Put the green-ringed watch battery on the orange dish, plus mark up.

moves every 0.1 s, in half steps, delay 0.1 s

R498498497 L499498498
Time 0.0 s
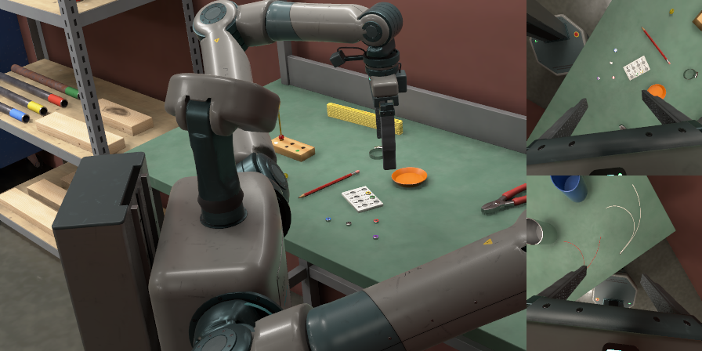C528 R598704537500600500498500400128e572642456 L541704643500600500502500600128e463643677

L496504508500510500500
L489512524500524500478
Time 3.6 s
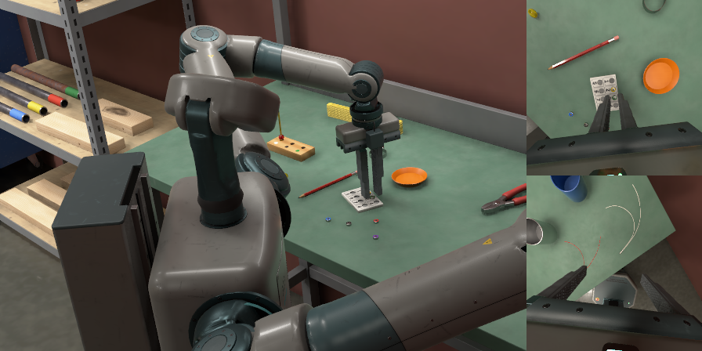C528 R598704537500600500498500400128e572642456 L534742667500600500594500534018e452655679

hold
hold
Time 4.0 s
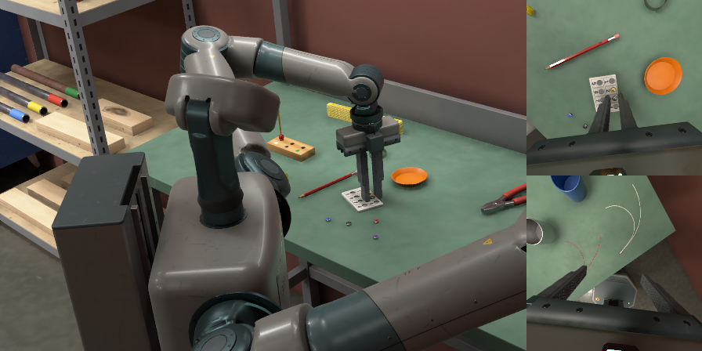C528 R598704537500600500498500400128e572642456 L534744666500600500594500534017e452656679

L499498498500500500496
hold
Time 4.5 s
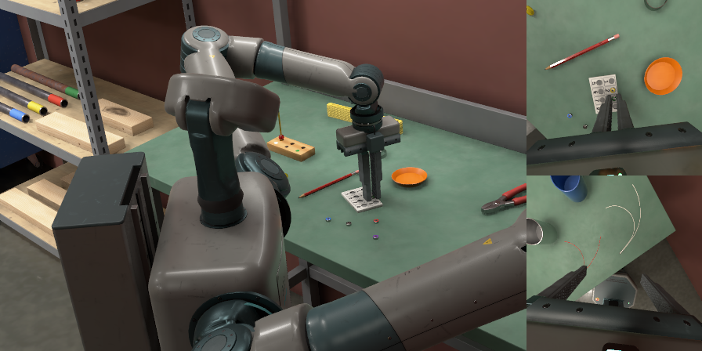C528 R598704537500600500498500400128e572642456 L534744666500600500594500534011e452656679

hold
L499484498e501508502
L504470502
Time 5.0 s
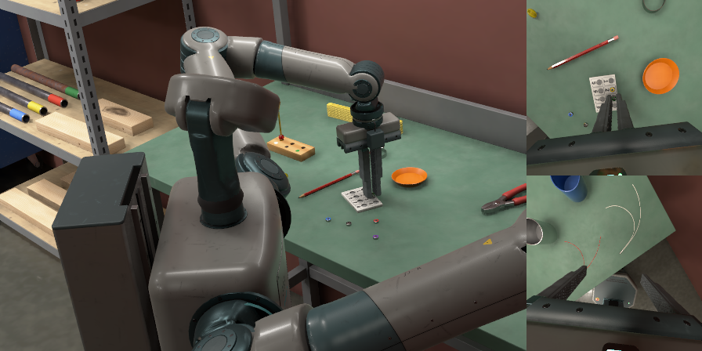C528 R598704537500600500498500400128e572643456 L535741667500600500594500534011e452656680

L546456537
L556468544
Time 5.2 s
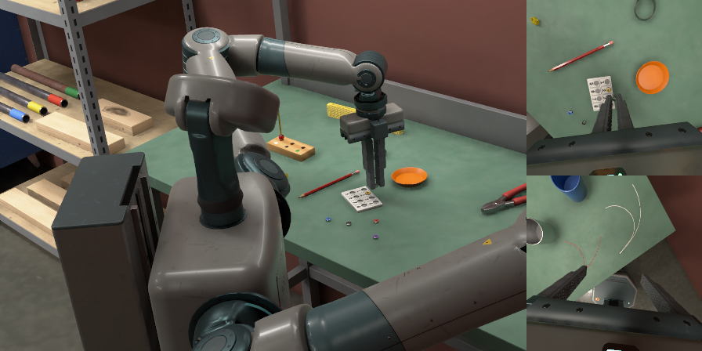C528 R598704537500600500498500400128e572642456 L538737669500600500594500534011e453657680

L564484549
L565496551
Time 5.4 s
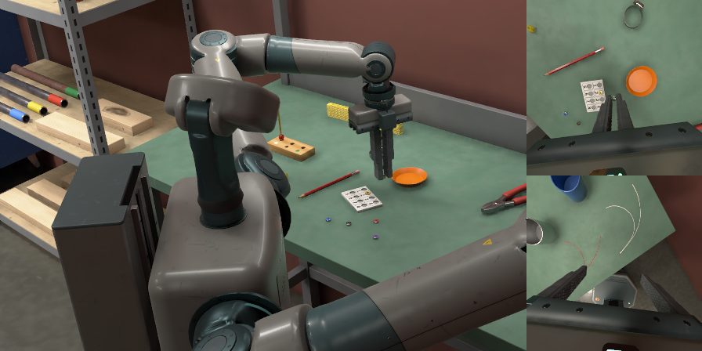C528 R598704537500600500498500400128e572642456 L543734674500600500594500534011e457659681

L562510550
L558520548
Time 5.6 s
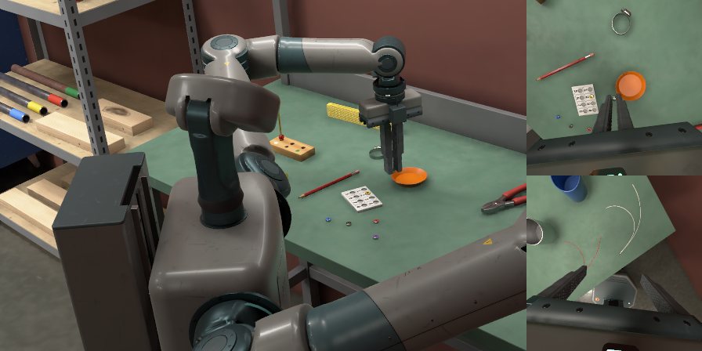C528 R598704538500600500498500400128e572642456 L549734678500600499594500534011e463663683

L542526534
L526526521
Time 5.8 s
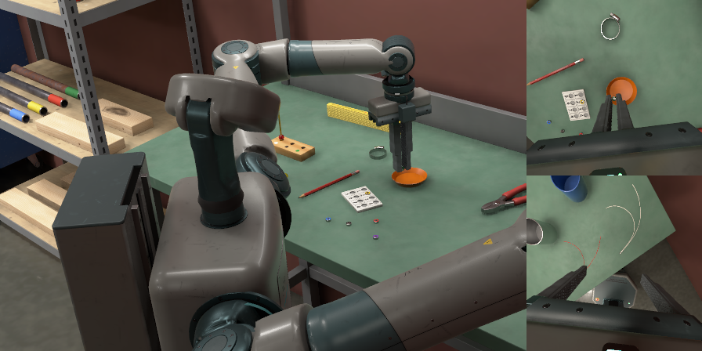C528 R598704537500600500498500400128e572642456 L554736682500600499594501534011e468667684

L510518508
L503508501
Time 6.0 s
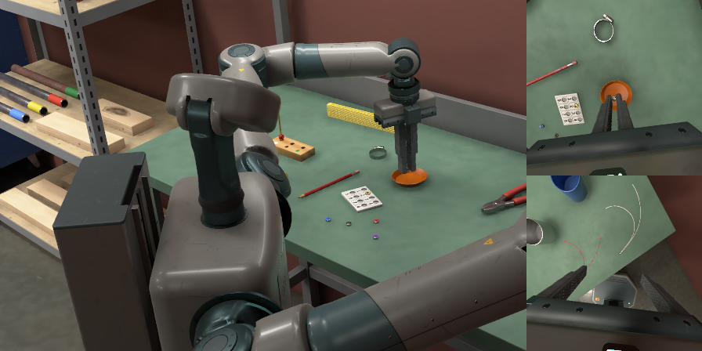C528 R598704538500600500498500400128e572642456 L556739684500600499594501534011e471669684

hold
hold
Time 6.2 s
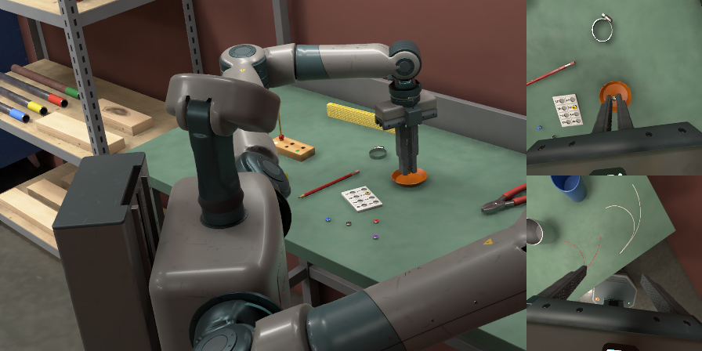C528 R598704537500600500498500400128e572642456 L557740684500600500594500534011e471669685

hold
L497508499
L497518499
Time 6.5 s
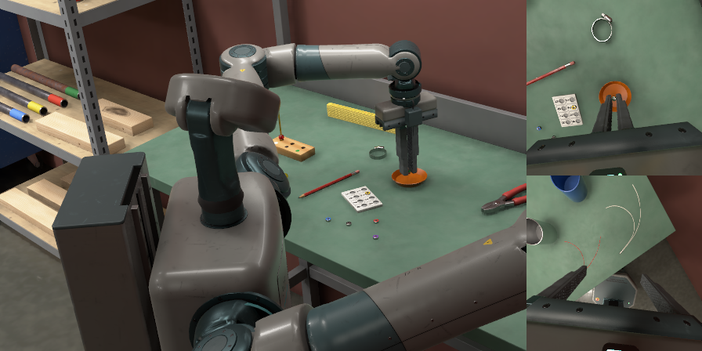C528 R598704537500600500498500400128e572642456 L557740684500600500594500534011e471669685

L497522499
L499518498500502500505
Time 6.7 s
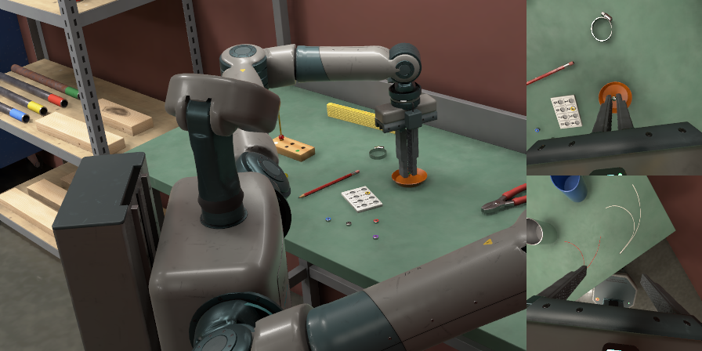C528 R598704537500600500498500400128e572642456 L557742684500600500594500534011e471669684

hold
hold
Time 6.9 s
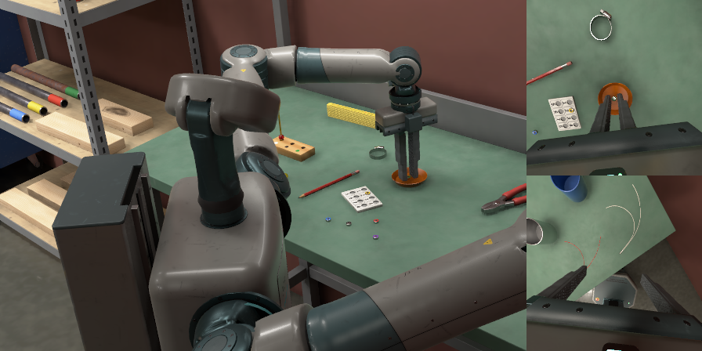C528 R598704537500600500498500400128e572642456 L557744684500600500594500533016e471670685

hold
hold
L496474498
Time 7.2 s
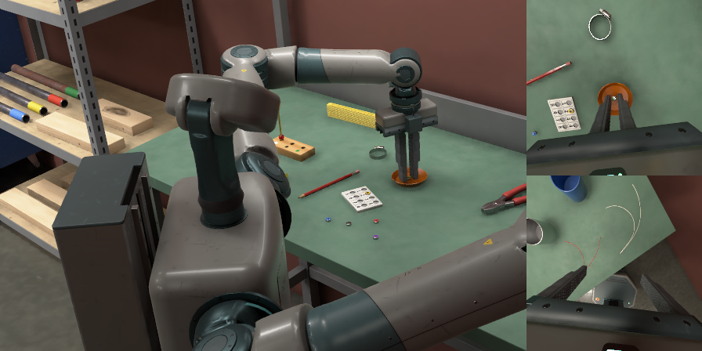C528 R598704537500600500498500400128e572642456 L557744684500600500594500533016e472670685

L494448494502498499540
L489416488502498499540
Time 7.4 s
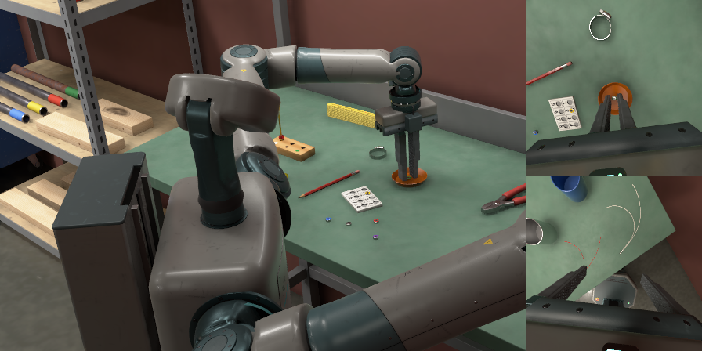C528 R598704537500600500498500400128e572642456 L557742684500600500594500533016e472670685

L486400478500500500540
L481400474500500500540
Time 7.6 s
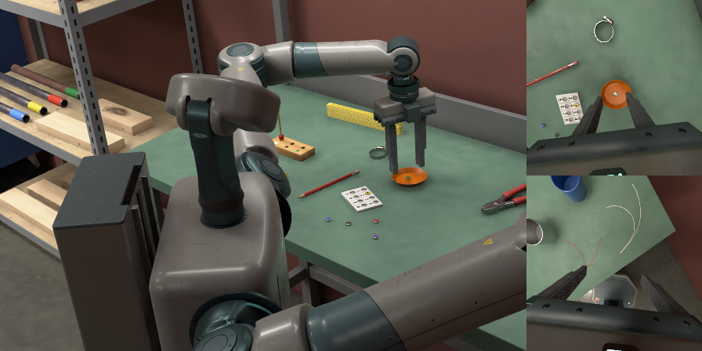C528 R598704537500600500498500400128e572642456 L556735683500600500594500533064e470668684

L480416473500500500540
L484446479500500500534
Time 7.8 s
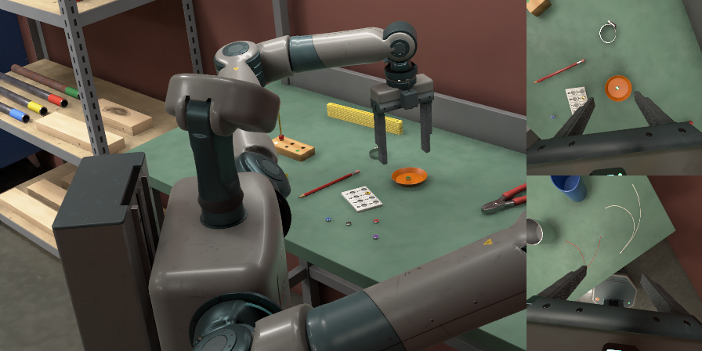C528 R598704537500600500498500400128e572642456 L554726681500600500594499533104e469667684

hold
hold
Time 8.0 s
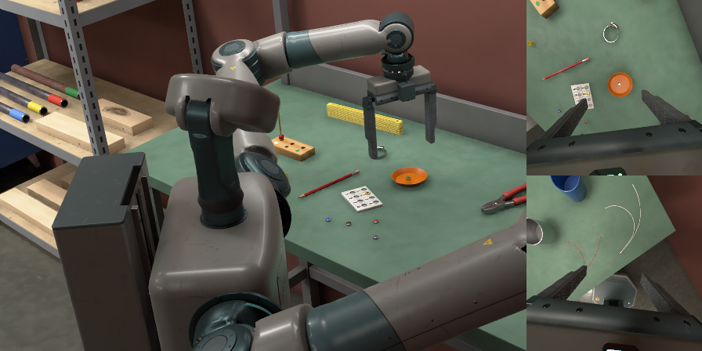C528 R598704537500600500498500400128e572642456 L553722679501600501594499533128e468667684

hold
hold
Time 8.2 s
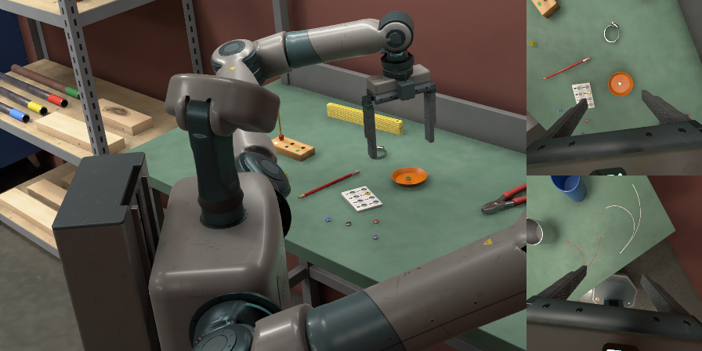C528 R598704537500600500498500400128e572642456 L553721679500600500594500533128e468667684

hold
hold
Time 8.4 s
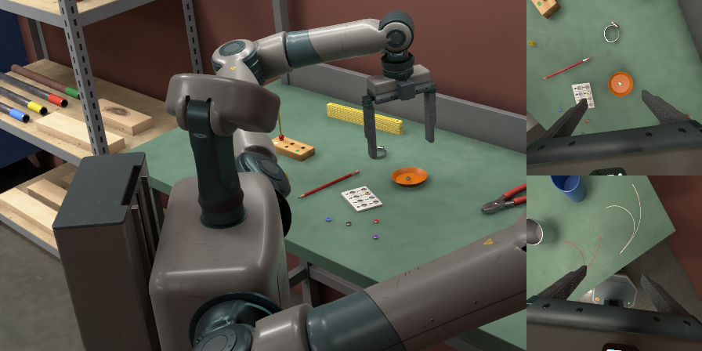C528 R598704537500600500498500400128e572642456 L553722679500600500594500533128e469667684

hold
hold
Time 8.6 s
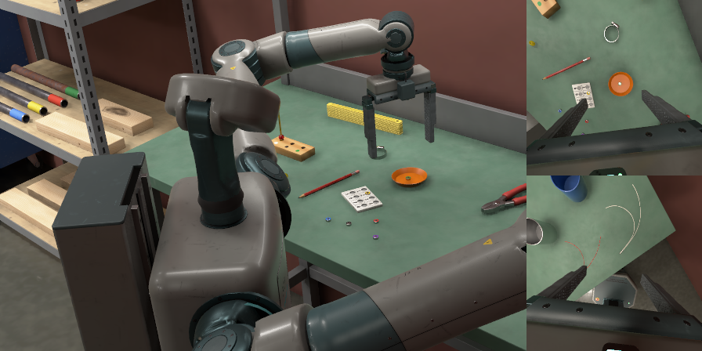C528 R598704537500600500498500400128e572642456 L553721679500600500594500533128e469667684

hold
hold
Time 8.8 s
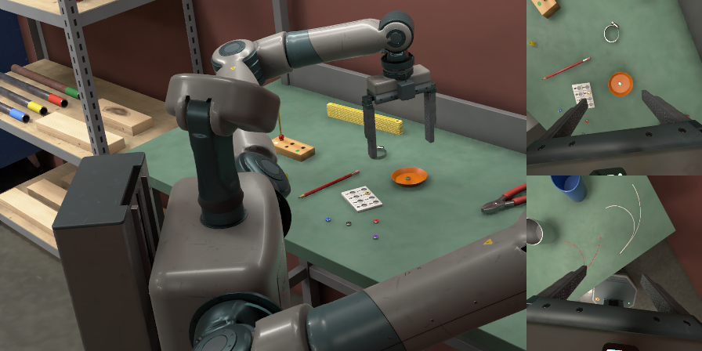C528 R598704537500600500498500400128e572642456 L553722679500600500594500533128e469667684

hold
hold
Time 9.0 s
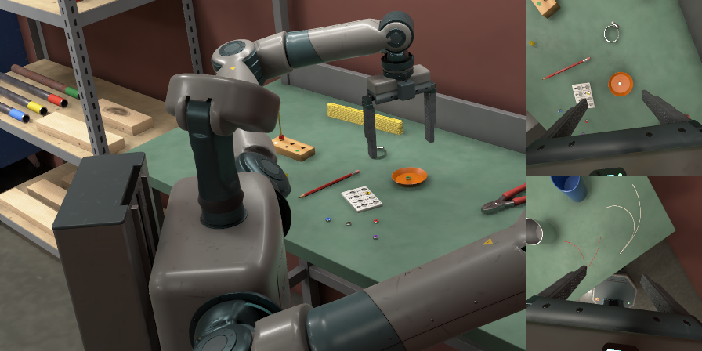C528 R598704537500600500498500400128e572642456 L553722679500600500594500533128e469667684

done
